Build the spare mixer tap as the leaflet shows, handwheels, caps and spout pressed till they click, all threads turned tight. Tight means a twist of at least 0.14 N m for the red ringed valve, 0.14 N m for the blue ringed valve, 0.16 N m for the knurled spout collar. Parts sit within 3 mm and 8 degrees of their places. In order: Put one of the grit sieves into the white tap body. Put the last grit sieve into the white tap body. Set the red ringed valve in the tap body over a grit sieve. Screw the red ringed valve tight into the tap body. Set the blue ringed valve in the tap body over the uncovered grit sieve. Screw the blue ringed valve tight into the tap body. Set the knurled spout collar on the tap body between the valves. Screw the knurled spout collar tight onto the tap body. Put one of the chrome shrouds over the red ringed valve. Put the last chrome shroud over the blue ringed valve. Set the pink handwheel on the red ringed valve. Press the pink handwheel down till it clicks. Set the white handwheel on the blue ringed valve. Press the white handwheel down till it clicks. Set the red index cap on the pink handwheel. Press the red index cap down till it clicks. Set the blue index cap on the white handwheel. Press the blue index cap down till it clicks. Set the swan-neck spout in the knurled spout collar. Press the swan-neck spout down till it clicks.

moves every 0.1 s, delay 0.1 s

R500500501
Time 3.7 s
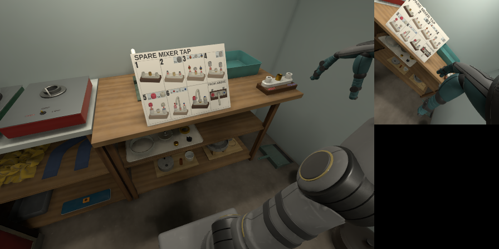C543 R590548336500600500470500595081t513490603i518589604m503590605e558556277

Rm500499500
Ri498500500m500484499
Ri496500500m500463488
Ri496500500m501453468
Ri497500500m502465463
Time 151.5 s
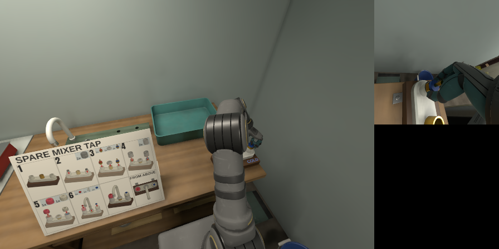C543 R575641365500600501588500452016t512520604i514561605m505538553e522563309

Ri499503500m500500505
Ri499500500m500500503
Ri499499500m500500503
Rm500500503
Rm500500504
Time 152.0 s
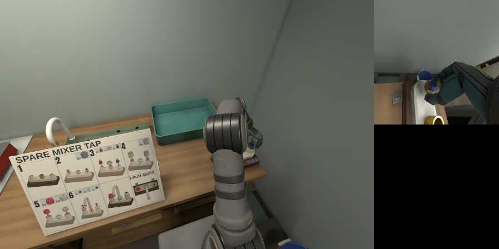C543 R575641365500600501588500452024t512514604i513565605m505536560e522563309

Rm500500505
Rm500500505
Rm500501506
R501500501
R501495500
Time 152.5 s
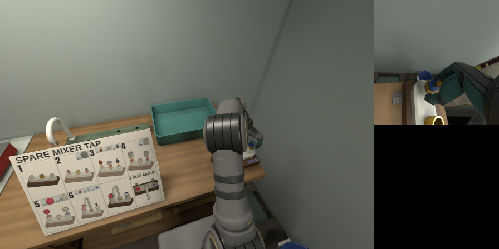C543 R575641365500600501588500452024t512514604i513565605m505537565e522563309

R500488500m500500502
R500480500m500501500
R500475500m500500499
R500477500m500500497
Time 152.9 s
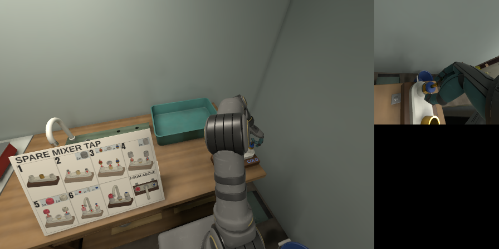C543 R575636365500600501588500452024t512514604i513565605m505537566e523562307

R500483500
R500491501
Rm500500498
hold
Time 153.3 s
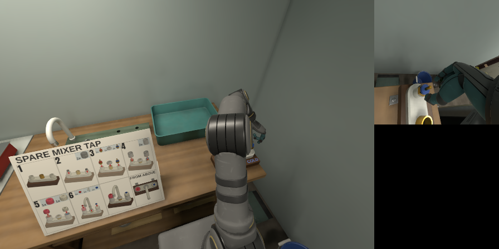C543 R575631365500600501588500452024t512514604i513565605m505537563e523561306

hold
hold
hold
R501500500
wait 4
Rt500497501i501504501m500499505
Rt500489501i503513501m499504521
Rt500481500i504520500m499524537
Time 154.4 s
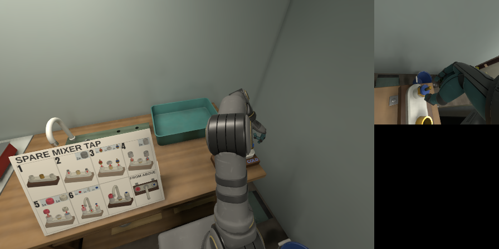C543 R575631365500600501588500452027t512512605i513567606m505536565e523561306

Rt500480498i505519498m500544536
Rt500485498i503512498m501548521
Ri503505498m501530505
Rm501515500
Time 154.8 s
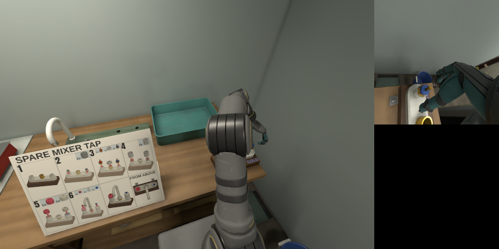C543 R575631365500600501588500452081t512491604i518588605m505581606e523561306

hold
hold
Ri501503499
R499500500t500507501i501498500m500497500
R493497501500497500500t500513501i501492500m500491500
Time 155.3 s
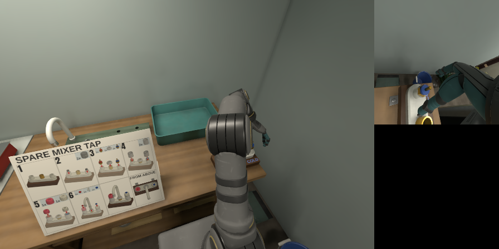C543 R575631365500600501588500452081t512491604i520586605m505589605e523561306

R484492503500494500500t500515501i500490500m500489500
R470485506500487500500t500507500m500489500
R456480509500481500500t500505500i500499499m500495500
R445478510500473500500i500497500m500495500
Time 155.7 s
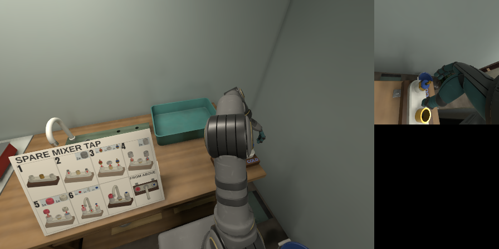C543 R566628367500600501593500463060t512504604i520576605m505577605e521558301

R438478511500468500500t500505500i500499500m500499500
R435480511500464500500t501513499i500495500m500495499
R434482511500461500500t500502500i500499500m500499500
R433485511500457500500t500497500i500499500m500498500
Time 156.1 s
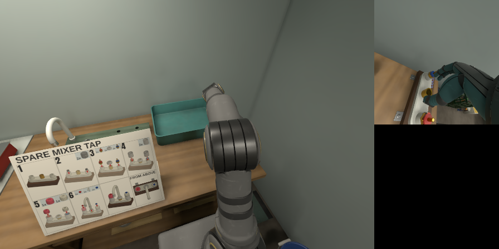C543 R545621371500600501600500502047t513513604i520572605m505573605e520554291

R433487511499455500500
R434489511499454500500t500496500
R435490511500453500500
R436492511500453501500
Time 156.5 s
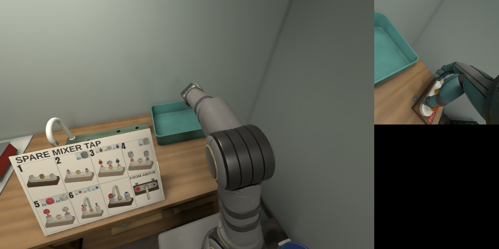C543 R523617374500600500585500552053t513507604i520573606m505573605e521551284

R437493511500452501500
R438495511500452500500
R439496511500452500500
R439498512500453501500
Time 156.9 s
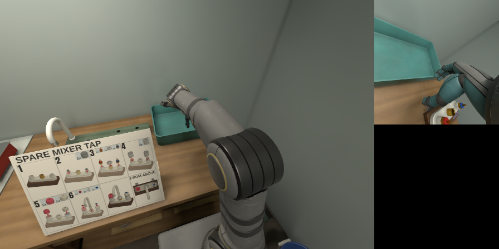C543 R502615378501600500544500590054t513506604i520573606m505573605e521551282

R439500512500453501500
R439503513500453501500
R439505513501453501500
R438508514501453501500
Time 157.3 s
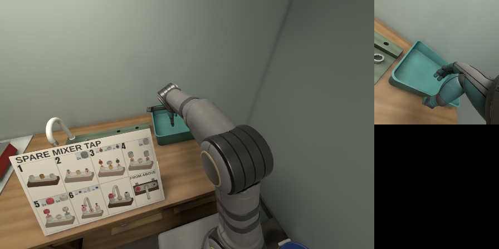C543 R481615382501600499491501600054t513506604i520573606m505573605e518552287

R437511515500453501500
R437516516500453501500
R438522517500454501500
R442530517500457502500
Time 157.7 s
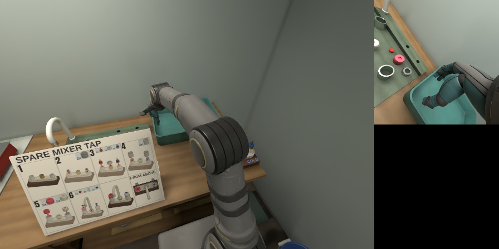C543 R459620386502600500440501580054t513506604i520573606m505573605e514559300

R447538516500460502500
R457547515499463502500
R467552513499467501500
R479553510499473501500
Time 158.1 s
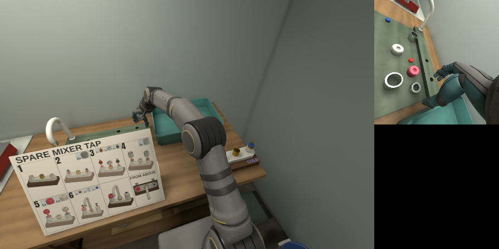C543 R443634391501600500411501546054t513506604i520573606m505573605e510575317

R489547507500480501500
R496536503500486501500
R499524501500491501500
hold
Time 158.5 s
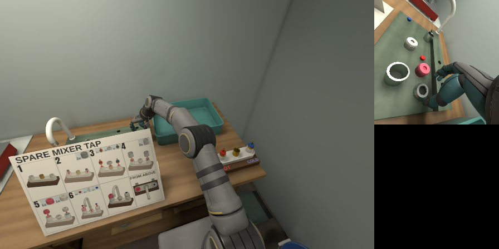C543 R440648393500600500404500528054t513506604i520573606m505573605e508587324

R501505500
hold
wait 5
R501498500
hold
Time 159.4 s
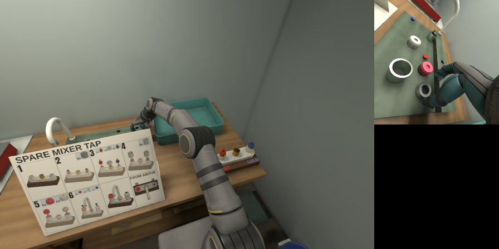C543 R440649393500600500404500526054t513506604i520573606m505573605e508588324

hold
hold
R500506501
R499513501
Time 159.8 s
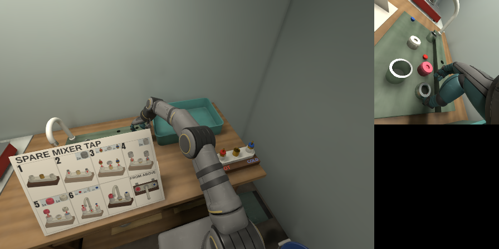C543 R440650393500600500404500526054t513506604i520573606m505573605e508588324

R499521501501500500500
R499525500
R500522500
R500516500
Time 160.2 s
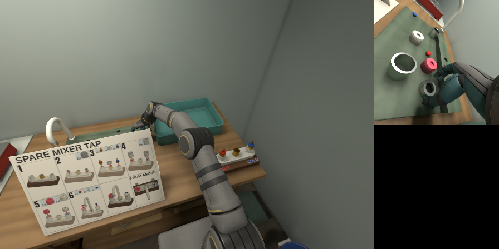C543 R439656393500600500404500526054t513506604i520573606m505573605e508591326

hold
hold
hold
R501500500t500503500i500498500m500497500
Rt500509500i500492500m500492500
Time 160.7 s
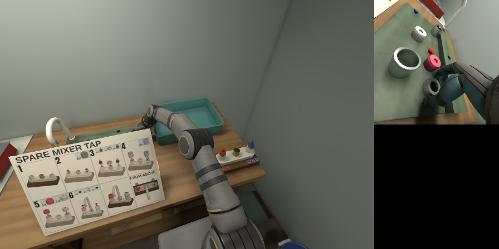C543 R439659393500600500404500526053t513507604i520572606m505572605e508592326

Rt500512500i500489500m500488500
Rt500511500i500489500m500489500
Rt500502500i500499500m500499500
Rt501507499i500498499m500499499
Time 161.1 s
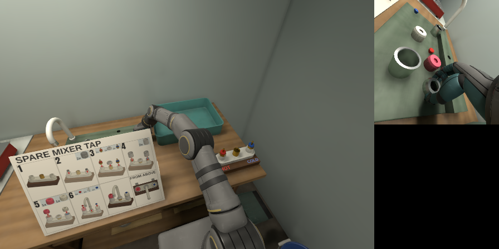C543 R439659393500600501404500526038t513514605i520564606m505564606e508592326

Rt501514497i499496499m500496498
Rt501516497i499494499m500493498
Rt501516497i499490499m500491498
Rm500490498
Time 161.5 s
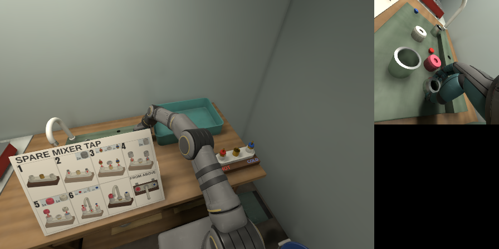C543 R439659393500600500404500526035t513516604i520565605m505564605e508592326

hold
Rt501516496i499491498
hold
hold
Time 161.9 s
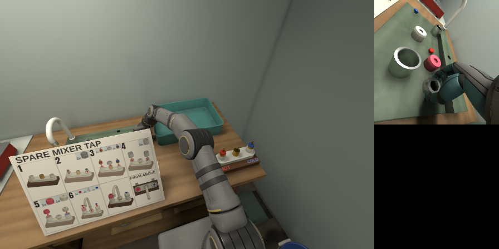C543 R439659393500600500404500526035t513515604i520563605m506563605e508592326

R500492500
R501483500
R504467499500499500500
R509454497
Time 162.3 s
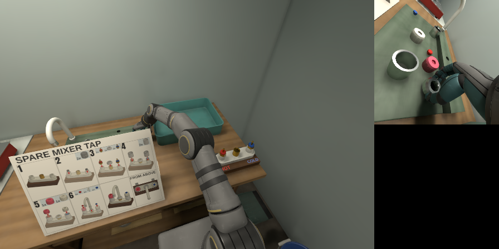C543 R440654393500600501403500526035t513515604i520563605m506562605e508590325

R517445494500498500500
R526444490500497500500
R537448487499497500500
R546454485499497500500
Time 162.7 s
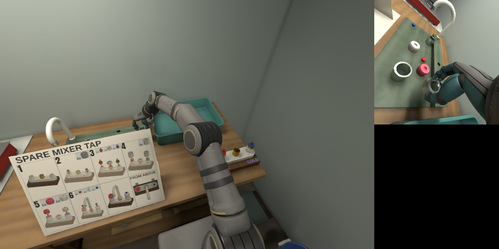C543 R447636390500600501403500523035t513515604i520563605m506562605e514578321

R553461484499496500500
R558468482500496500500
R562474482500496500500
R564479481500496500500
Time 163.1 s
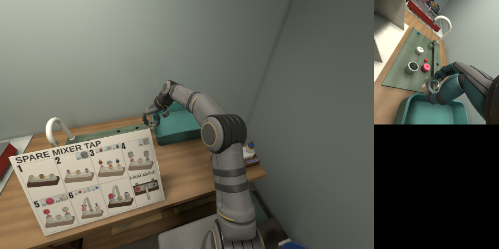C543 R465625385500600501402500520035t513515604i520563605m506562605e526566312

R565484481499496500500
R566488482499495500500
R567492482499495500500
R568494482499495500500
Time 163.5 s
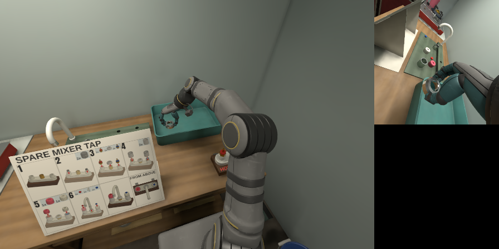C543 R487620378499600501401499515035t513515604i520563605m506562605e534559303

R568497482499496500500
R568499482499496500500
R568502483499496499500
R567504483500496499500
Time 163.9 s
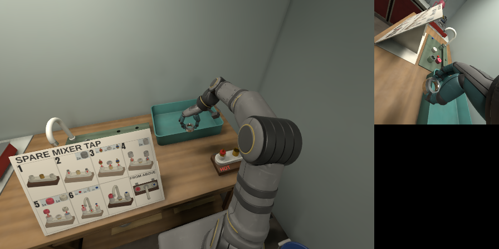C543 R509619372499600500400499510035t513515604i520563605m506562605e539556296

R567507483500496499500
R567509483500496500500
R566512484499496500500
R566515484499496500500
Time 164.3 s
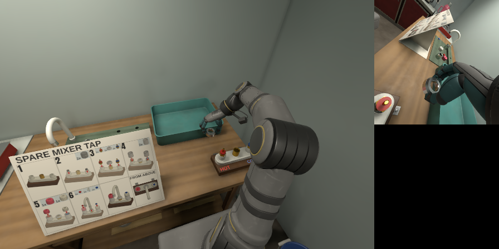C543 R532622366499600501400499505035t513515604i520563605m506562605e544556294

R563520485
R559525486500497500500
R548530489
R536531492500498500500
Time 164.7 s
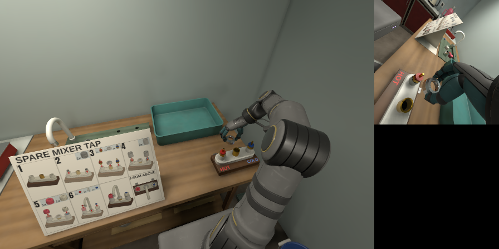C543 R552630362499600501400499502035t513515604i520563605m506562605e551559295

R522527495
R511520498500499499500
R504512499
hold
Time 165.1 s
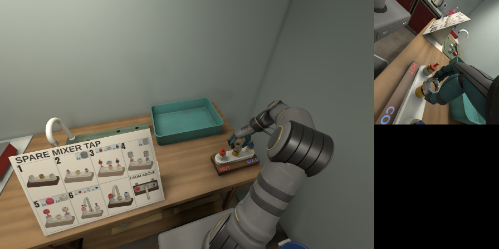C543 R558638360499600501400499501035t513515604i520563605m506562605e554561297

hold
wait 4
R499500501
hold
hold
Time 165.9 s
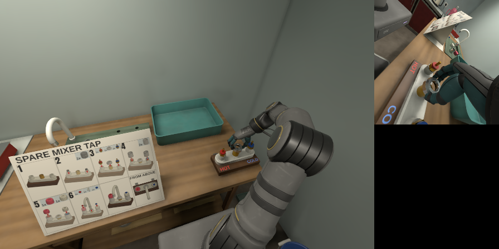C543 R557638360500600501400500501035t513515604i520563605m506562605e554561297

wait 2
R500501500
R500503501501500500500
R500505501
R500505501
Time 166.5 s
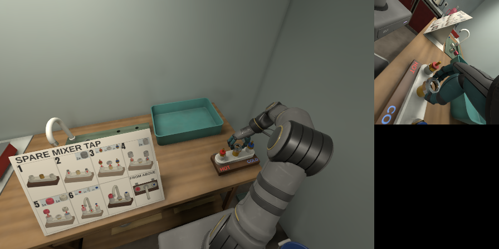C543 R557639360500600501400500501035t513515604i520563605m506562605e555561298

R500506500
R500506500
R500506500
R500505501
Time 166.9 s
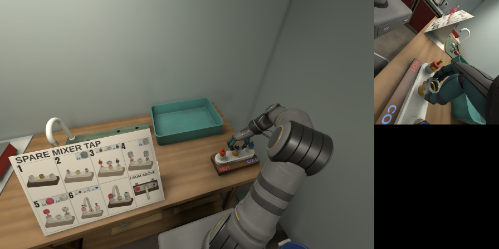C543 R557641360500600502400500501035t513515604i520563605m506562605e555562298

R500506501
R500505500
R500504500
hold
